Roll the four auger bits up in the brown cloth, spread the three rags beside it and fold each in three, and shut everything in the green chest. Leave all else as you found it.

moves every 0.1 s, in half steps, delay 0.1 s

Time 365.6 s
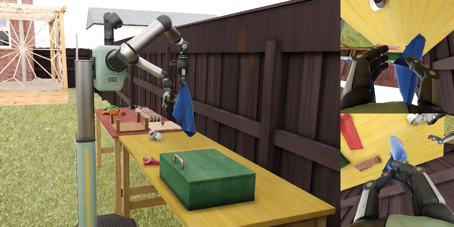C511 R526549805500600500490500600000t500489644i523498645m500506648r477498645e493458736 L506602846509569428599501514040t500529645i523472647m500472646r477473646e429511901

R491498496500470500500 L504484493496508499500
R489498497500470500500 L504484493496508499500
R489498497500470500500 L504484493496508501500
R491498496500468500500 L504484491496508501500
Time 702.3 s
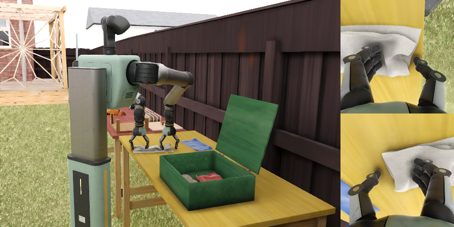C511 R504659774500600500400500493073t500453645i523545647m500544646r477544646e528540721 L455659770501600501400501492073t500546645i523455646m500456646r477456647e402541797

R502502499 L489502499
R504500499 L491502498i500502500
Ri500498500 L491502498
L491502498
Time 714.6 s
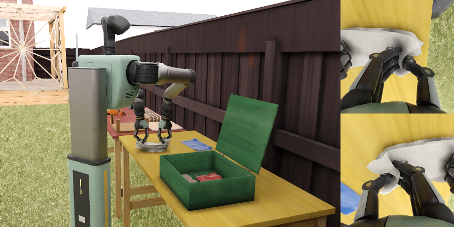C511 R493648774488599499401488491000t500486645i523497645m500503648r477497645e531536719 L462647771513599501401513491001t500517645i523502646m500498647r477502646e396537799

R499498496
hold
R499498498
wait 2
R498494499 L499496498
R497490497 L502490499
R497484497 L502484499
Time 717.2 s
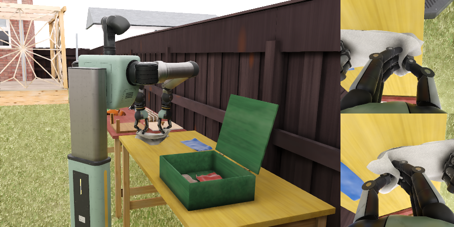C511 R493631774488599499401488491000t500486645i523496645m500503648r477496645e534525717 L462631771512599501401513491001t500517645i523502645m500498647r477502646e394526800

R501486487500508500500 L501486498500508500500
R504480482500510500500 L503480497500512500500
R506478482500512500500 L503478495500512500500e502478499
R505474480500514500500 L505474495500514500500
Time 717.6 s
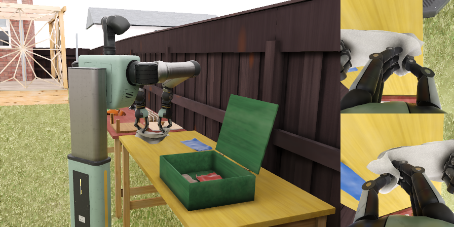C511 R494627771488599500401488499000t500486645i523496645m500503648r477496645e537523714 L462627771513599500401513498001t500517645i523502645m500498647r477502646e394523800

R505472478500516500500 L505472495500516500500
R506472476500518500500 L505470495500518500500
R506468474500518500500 L507468496500518500500
R503466472500520500500 L509466496500520500500
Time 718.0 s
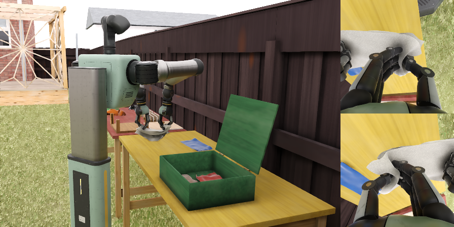C511 R495621766488599502401488511000t500486645i523496645m500503648r477496645e542520709 L464621770513599499401513511001t500517645i523502645m500498647r477502646e394519799

R503464472500520500500 L509466496500520500500
R506466474500520500500 L507466496500520500500
R504466474499520502500 L509464496500520500500
R503466472498520501500 L509464496500520500500
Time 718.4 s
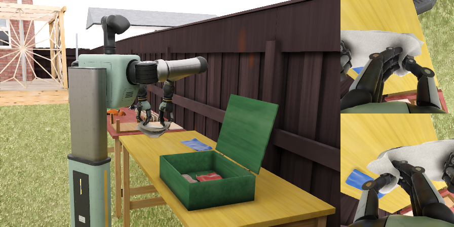C511 R496614761488599504404488527000t500486645i523496644m500503648r477496645e546517703 L466614769512599497404513526001t500517645i523502645m500498647r477502646e394514799

R503466472500520500500 L511466495500520500500
R502466475500520500500 L509468496500520500500
R502468475500520500500 L509468496500520500500
R500468477500518500500 L509468496500518500500e508476492
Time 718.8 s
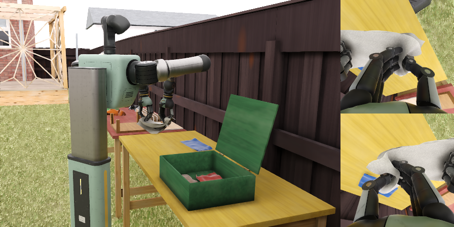C511 R497607756489599505409488541000t500486645i523496644m500503648r477496645e550515698 L468607769512599495409513540001t500517645i523502645m500498647r477502646e395510798

R500470477500516500500e506480482 L509470496500516500500
R501474479498516501500e504474484 L507474496500516500500
R500476484498514501500e501476489 L507476496500514500500
R498480486500510500500e500482492 L505480497500510500500
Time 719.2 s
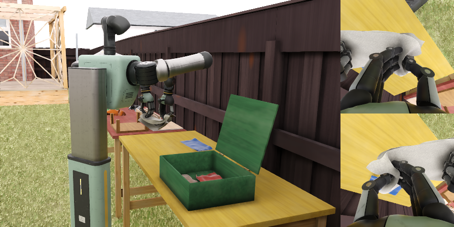C511 R498601752490599506415488551000t500486645i523496644m500503648r477496645e551510694 L470601768511599494415513551001t500517645i523502645m500498647r477502646e396505796

R499484488500508500500e500482492 L505484497500508500500
R498490492500506500500e499486496 L501490498500506500500
hold
hold
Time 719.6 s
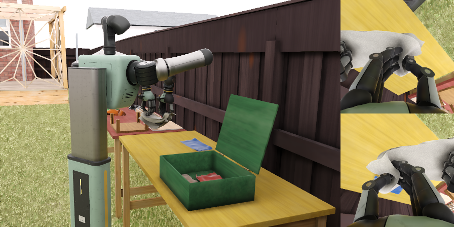C511 R498599750490599507417488555000t500486645i523496644m500503648r477496645e551507692 L471599768511599493417513554001t500517645i523502645m500498647r477502646e397504796

hold
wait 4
B499498498
B497491490
B494480478
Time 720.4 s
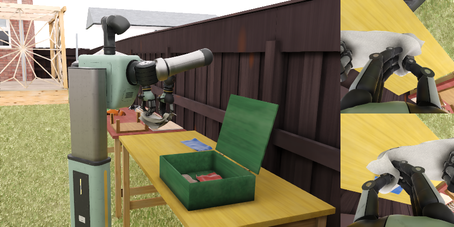C511 R499599749490599506418488556000t500486645i523496644m500503648r477496645e552507689 L473599767511599493418513555001t500517645i523502645m500498647r477502646e399504795

B490470467
B486461457
B484453448
B481446439
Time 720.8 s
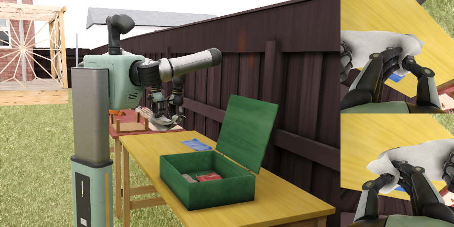C511 R519600724491599508426488566000t500486645i523496644m500503648r477496645e564507658 L495599745510599491425513565001t500517645i523502645m500498647r477502646e426504782

B479443435
B477439431
L495498497 B476438430
B476436428
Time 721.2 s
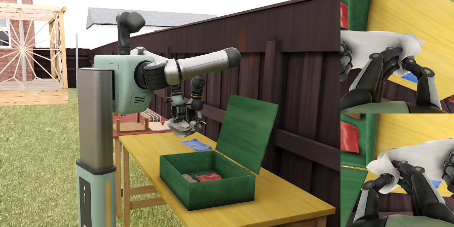C511 R544600680493599510440488579000t500486645i523496644m500503648r477496645e575507607 L525599705508599490440513579001t500517645i523502645m500498647r477502646e464504756

B477438429
B479442434
B481449442
B483453447
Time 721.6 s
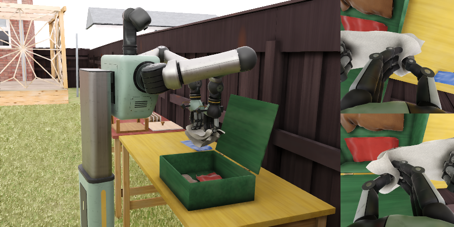C511 R560600631494599511457487590000t500486645i523496644m500503648r477496645e576507555 L547599660505599489457512589001t500517645i523502645m500498647r477502646e497504723

B486463458
B490472468
B494481479
B498491490
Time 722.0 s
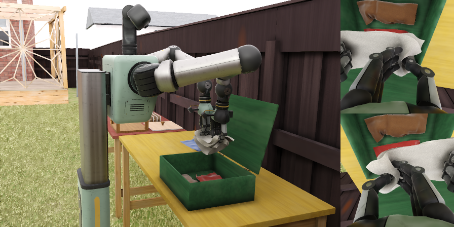C511 R564599606496599512467487593000t500486645i523496644m500503648r477496645e572507529 L553599636505599488466512593001t500517645i523502645m500498647r477502646e510504704

hold
hold
hold
hold
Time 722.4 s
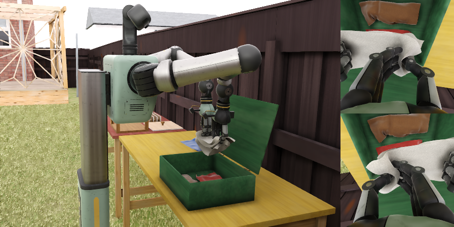C511 R564600607496599511467488594000t500486645i523496644m500503648r477496645e571507528 L553599637504599488467513593001t500517645i523502645m500498647r477502646e511504703

hold
hold
hold
hold
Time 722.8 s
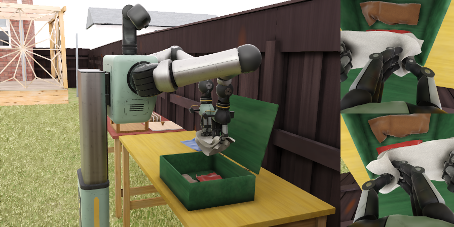C511 R564599605496599512467488594000t500486645i523496644m500503648r477496645e571507527 L553599635504599488467513593001t500517645i523502645m500498647r477502646e511504703

hold
hold
hold
R495506497 L498506499
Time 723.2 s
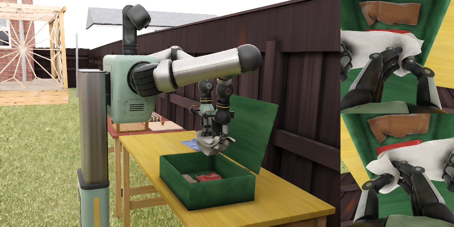C511 R564599606496599511467488594000t500486645i523496644m500503648r477496645e571507527 L553599636504599488467513593001t500517645i523502645m500498647r477502646e511504703

R495516497 L496516499
R498530499 L498528499502500499500
R498538499 L499536498
R499548496498500499500 L501548498
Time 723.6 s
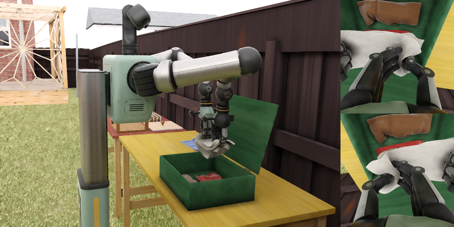C511 R564605605496599511467488594000t500486645i523496644m500503648r477496645e572511528 L553605635504599489466512593001t500517645i523502645m500498647r477502646e513507702

R499556496 L501554498502500501500
R499562496 L501562498
R498566494e505536511 L501566496e517538487
R500566494 L501566496e515538488
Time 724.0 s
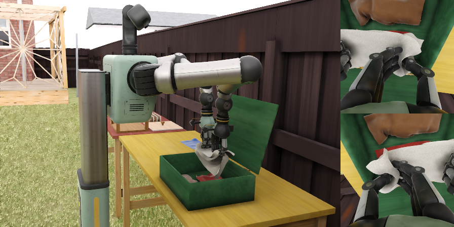C511 R564619605496599510467489594000t500486645i523496644m500503648r477496645e574518530 L554618635503599490466511594001t500517645i523502645m500498647r477502646e516515700

R501566496499498498500 L501566496e515542486
R501566496 L499566498
R499564496 L499564498
R499556498 L498556499
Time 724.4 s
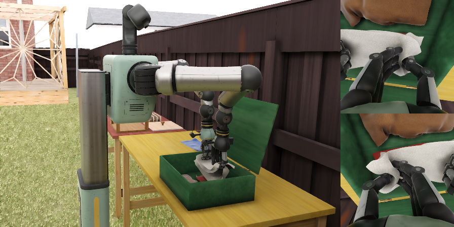C511 R565633604497599510466490594000t500486645i523496644m500503648r477496645e574526532 L555633634503599490466511594001t500517645i523502645m500498647r477502646e519524697

R498550499 L498550499
R499540498 L502540499
R504534499 L504534499
R510528499 L507528502
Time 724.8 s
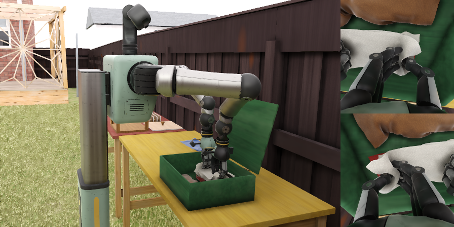C511 R565643603497599510466490594000t500486645i523496644m500503648r477496645e574533534 L555643634504599490466511594001t500517645i523502645m500498647r477502646e520531695

R513522503 L511524503
R513520503 L516520504
R516516504 L516516504e509506485
R516514504e500506516 L514514505
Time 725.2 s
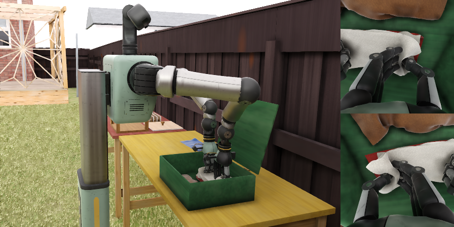C511 R569648604497599510466490594000t500486645i523496644m500503648r477496645e574536535 L559648635503599490466511593001t500517645i523502645m500498647r477502646e521534693

R511514503 L511514503
R506512500 L504514501
R501514498 L502512499
R497512497 L497510497
